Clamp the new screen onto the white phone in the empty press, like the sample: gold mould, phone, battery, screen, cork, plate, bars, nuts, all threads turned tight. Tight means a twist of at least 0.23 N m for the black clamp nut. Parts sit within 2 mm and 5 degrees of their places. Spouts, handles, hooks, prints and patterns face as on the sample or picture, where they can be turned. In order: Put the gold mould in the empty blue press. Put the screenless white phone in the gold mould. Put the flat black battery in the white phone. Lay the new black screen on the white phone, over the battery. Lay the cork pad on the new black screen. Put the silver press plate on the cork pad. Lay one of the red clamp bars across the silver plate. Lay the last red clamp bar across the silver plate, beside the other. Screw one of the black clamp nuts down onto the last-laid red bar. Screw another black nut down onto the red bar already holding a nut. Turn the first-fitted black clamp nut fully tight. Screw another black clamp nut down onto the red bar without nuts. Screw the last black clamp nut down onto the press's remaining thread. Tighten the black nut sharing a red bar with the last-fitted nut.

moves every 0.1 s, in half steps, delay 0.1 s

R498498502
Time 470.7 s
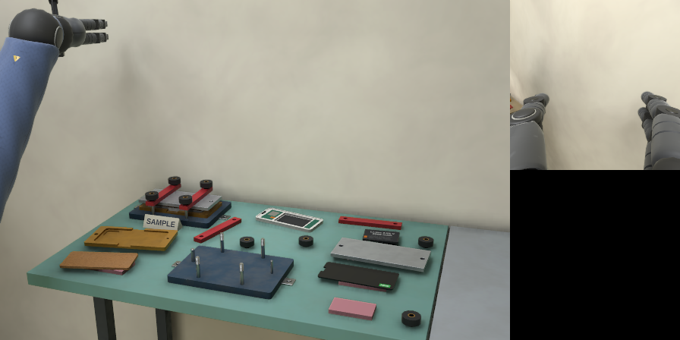C518 R386531623478506597598501522153t500408677i515590678m485590678e372611482

B500499501
B501496503
B503491505
B504486508
B505482511
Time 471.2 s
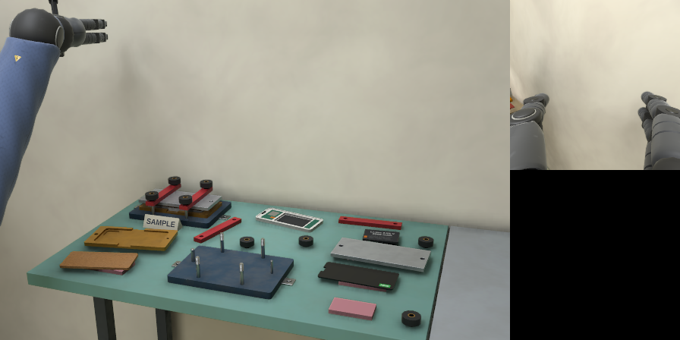C518 R386531622477506597597501523153t500408677i515590678m485590678e373611481

B507478514
B508473516
B510469519
B511465522
B512461524
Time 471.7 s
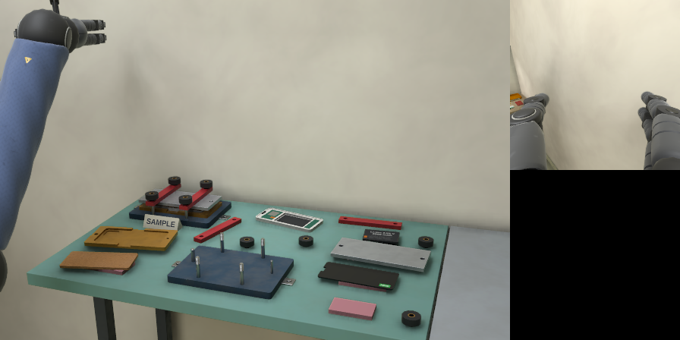C518 R387531615472506596596501528153t500408677i515590678m485590678e381611474

B513457526
B514454528
B515452529
B516448531
B518446533
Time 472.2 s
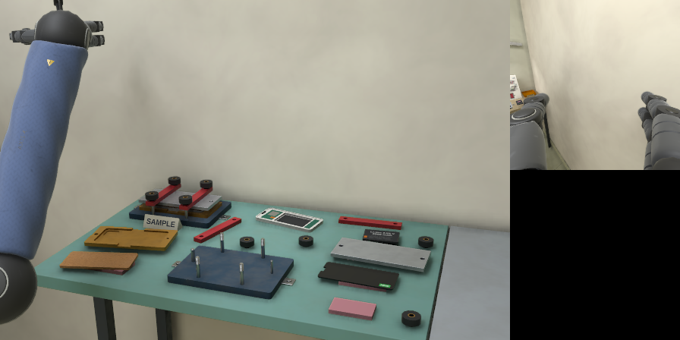C518 R389531604462506592593501538153t500408677i515590678m485590678e397611464

B518444535
B519441537
B519440537
R496498504 B520438538
B520438538
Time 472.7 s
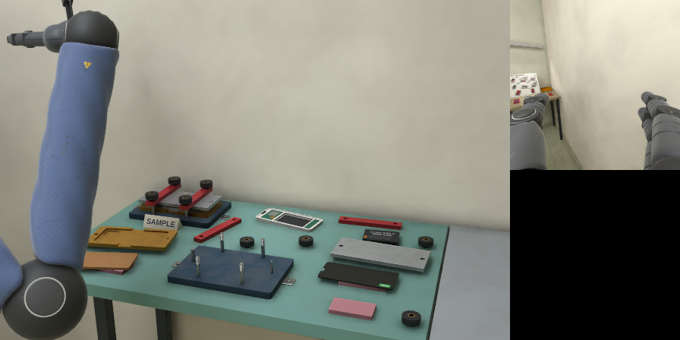C518 R393531590450506586587501550153t500408677i515590678m485590678e419611452

B521436539
B521435539
B521435540
B521437539
B521437539
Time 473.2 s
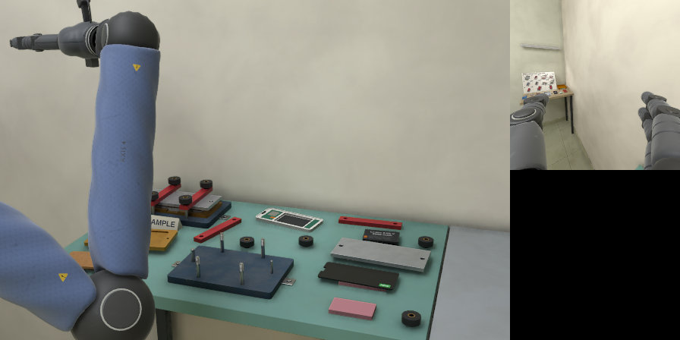C518 R400531576438506578579501562153t500408677i515590678m485590678e446611443

B520438538
B519439537
B519440537
B519443535
B518444534
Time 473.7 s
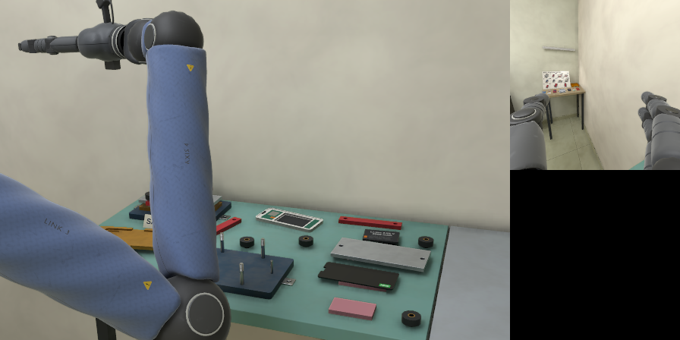C518 R409531563428506569569501572153t500408677i515590678m485590678e473611438

B517446533
B516449532
B515453529
B514455527
B513459525
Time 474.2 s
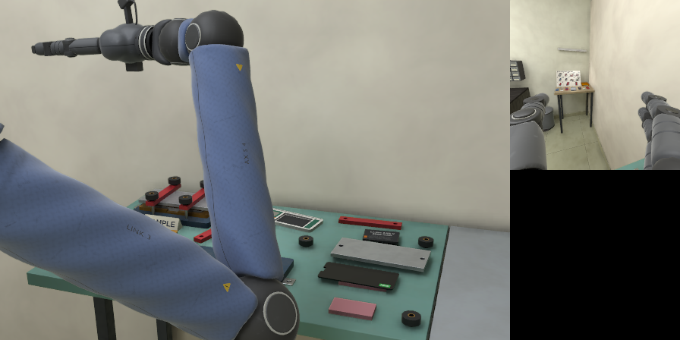C518 R417531553420506560560501580153t500408677i515590678m485590678e496611437

B512463523
B510467520
B509470518
B508474516
B506479513
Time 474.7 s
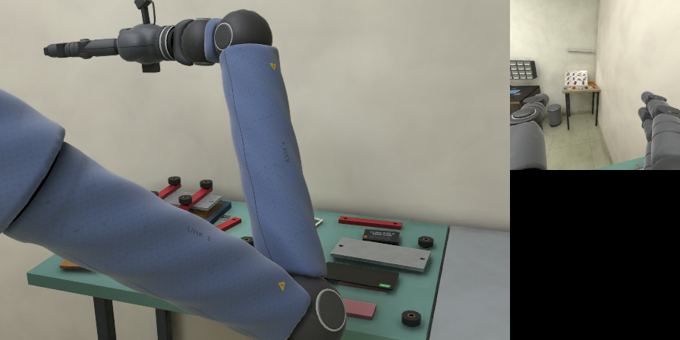C518 R424531547416506554554501584153t500408677i515590678m485590678e512611437

B505484510
B504488508
B502492505
hold
hold
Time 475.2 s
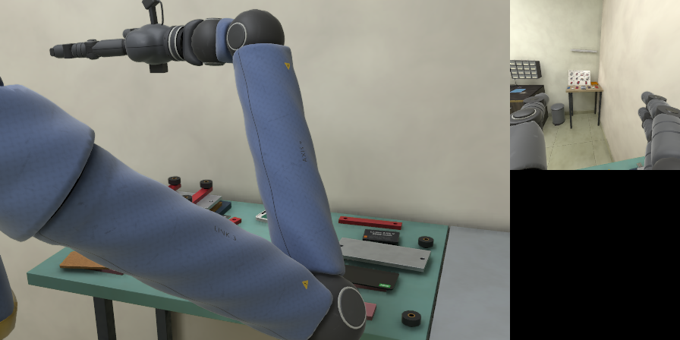C518 R426531545414506551551501586153t500408677i515590678m485590678e519611438

hold
hold
hold
hold
hold
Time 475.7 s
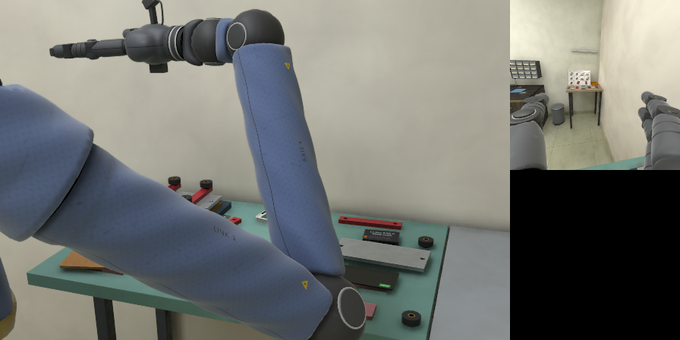C518 R426531545414506551552501586153t500408677i515590678m485590678e519611438

hold
R497506506500500496500t500504500i500496500m500496500
R497514510499500490500t500512500i500488500m500488500
R498528520498498482500i500489500m500489500
R499542528497498473500t500510499i500490499m500490499
R498552534496498467500t500507499i500490499m500490499e542432517
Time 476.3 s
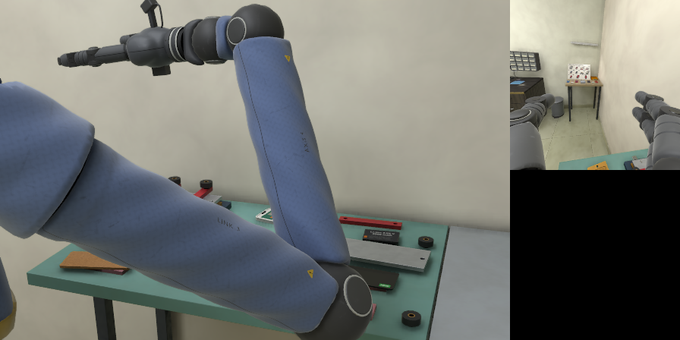C518 R426536548415514551551497586136t500420677i515578679m485578679e521608439

R498558536496500461500t500506500i500489500m500489500e561406509
R498558536496502459500t500506500i500488500m500488500e555404514
R500558536498502460500t500507500i500488500m500488500e549402515
R498556536498502460500t500508500i500489500m500489500e544400519
R498554534499504458500t500508500i500495500m500495500e535404526
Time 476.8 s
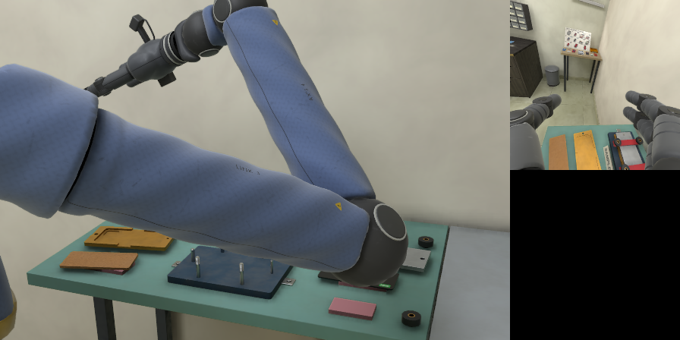C518 R427551557423540550548484587110t500430677i515562678m485562678e533587444

R498552532500506460500t500508500i500496500m500496500e529402525
R496550532502506460500t500509500e523406527
R499548530502506460500t500504500i500493500m500493500e514412534
R497548530502506460500t500500499i500499500m500499500e510406537
R495546530504506460500t500501500i500498500m500498500e499414544
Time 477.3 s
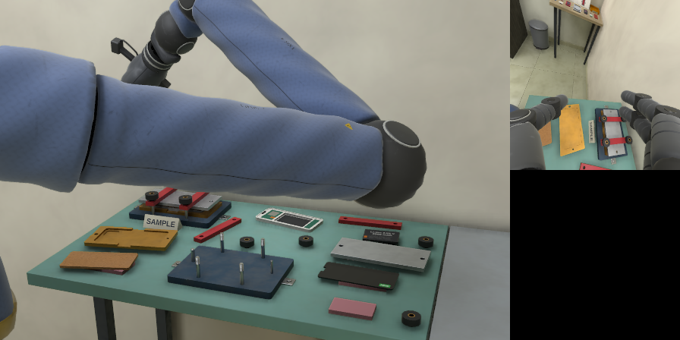C518 R427567567447566553541465584089t500441677i515553678m485553678e539562452

R495546530504506460500t500502500i500502500m500502500e495412546
R495548528504508460500e488410551
R495546528506508460500e482416554
R493546525506506460500t500501500e475410558
R493544525506506460500e465410564
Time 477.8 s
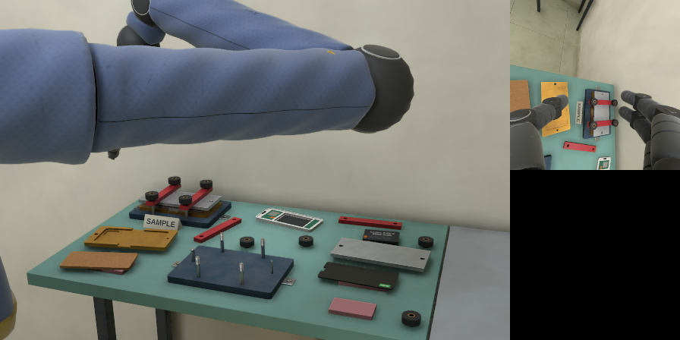C518 R427581575475577559531448580089t500443676i515554678m485554678e537539465

R496548522502508462500e452392573
R494554515496506465500e441402576
R496554502483504474500e440402566
R497552490470502485500e448424553
R498552480463500492500e455438539
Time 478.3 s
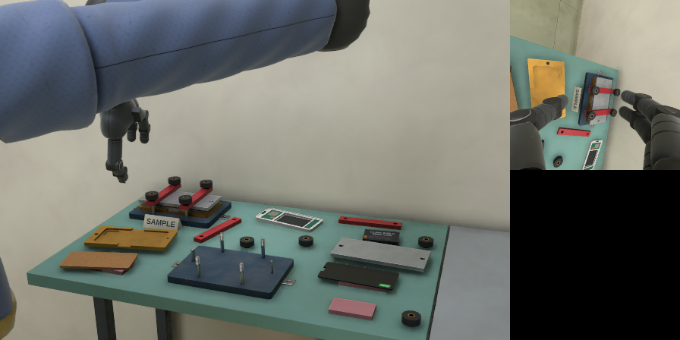C518 R428595578501583555519446582089t500443676i515554678m485554678e524513483

R498548478462500498500e460450532
R497544475462502500500e467470528
R495544475462500502500e464478530
R497554475462500502500e460478532
R496558477464500502500e456476533
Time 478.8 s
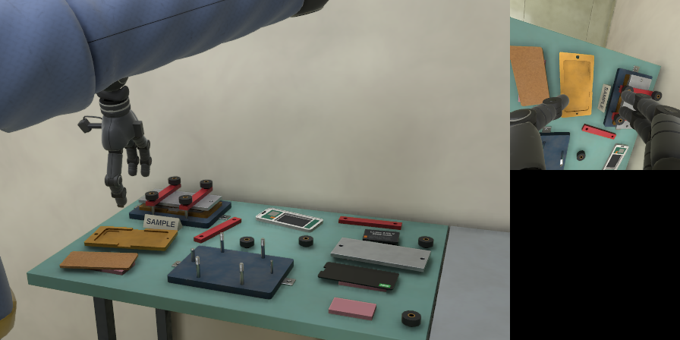C518 R427608572502596527518473595089t500443676i515554678m485554678e514501492

R496566481472500501500e460488532
R499566490482500500500e473514527
R499556494e488530517
R498542496
R498528498500500500500
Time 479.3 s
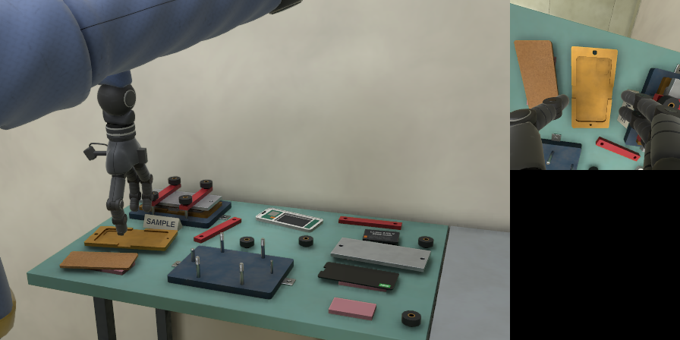C518 R427626568501600506518494598089t500443676i515554678m485554678e505500500

R498516500
R498508500
R496504500
hold
hold
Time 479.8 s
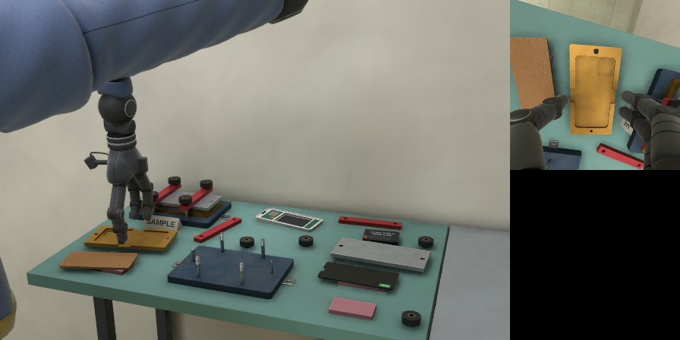C518 R427629568501600506518494598089t500443676i515554678m485554678e505503501

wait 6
R496496500
hold
hold
hold
R498504500t500505500i500495500m500495500
R498510502
R496514502t500505500i500495500m500495500
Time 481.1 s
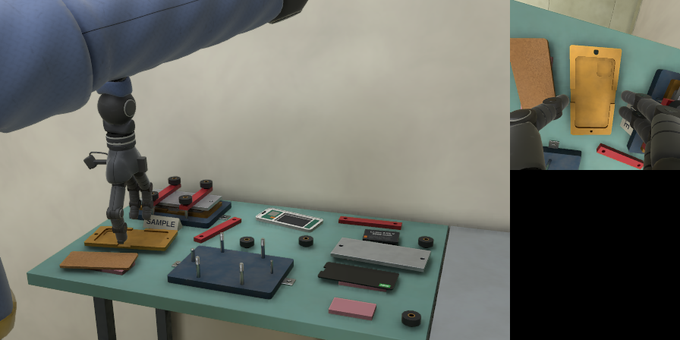C518 R427630568501600506518494598087t500444676i515554678m485554678e505504501

R496514502t500505500i500495500m500495500
R496512500t500505500i500495500m500495500
R498508500t500505500i500495500m500495500
R498502500t500505500i500495500m500495500
Rt500505500i500495500m500495500
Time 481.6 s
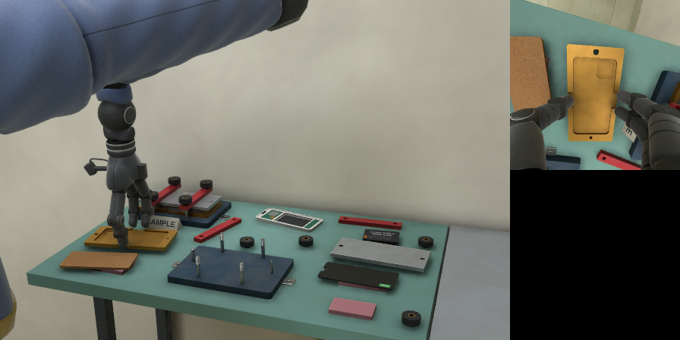C518 R427633568501600506518494598071t500452676i515546678m485546678e504506502

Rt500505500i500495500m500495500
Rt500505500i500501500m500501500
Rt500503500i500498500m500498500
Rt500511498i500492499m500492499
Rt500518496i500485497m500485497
